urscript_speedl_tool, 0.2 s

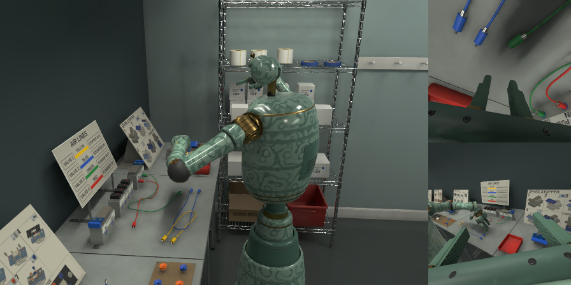R 176 377 2030, -83 16 -53, -54 -1 84, 110. L -171 754 1611, -9 94 33, -97 -1 -26, 30. Base. Camera 834, 0 34 94, 100 0 0

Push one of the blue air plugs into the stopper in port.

speedl(in_tool([0.000, 0.000, 0.000, 0.00, 0.00, 0.00]), a=5) # right
rq_move(0) # right
speedl(in_tool([0.141, -0.144, 0.007, 0.50, -0.24, 1.17]), a=5) # left
rq_move(186) # left
set_base([0.000, 0.000, 0.00])
